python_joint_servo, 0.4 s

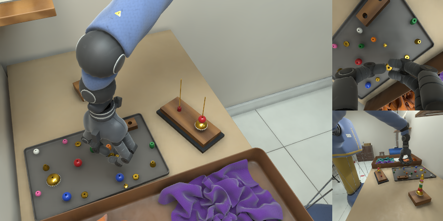R joints 102 26 -121 83 -65 13 -3, 889 -178 84, 2 0 -100, -87 50 -1, 3, tips 0 -14 158, 15 10 159, -15 12 161. Torso joints 705. Base. Camera 807 324 820, -9 -66 -75, -99 13 1
arm.servo_j([1.786, 0.447, -2.107, 1.448, -1.143, 0.225, -0.046])
arm.gripper.move(0.003)
arm.move_thumb(0.000, -0.014, 0.158)
arm.move_index(0.015, 0.010, 0.159)
arm.move_middle(-0.015, 0.012, 0.161)
torso.move(0.705)
base.move(0.000, 0.000, 0.000)

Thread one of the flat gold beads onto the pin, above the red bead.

arm.servo_j([1.860, 0.587, -2.096, 1.716, -1.176, 0.174, 0.055])
arm.gripper.move(0.000)
arm.move_thumb(0.000, -0.012, 0.157)
arm.move_index(0.015, 0.009, 0.160)
arm.move_middle(-0.015, 0.010, 0.159)
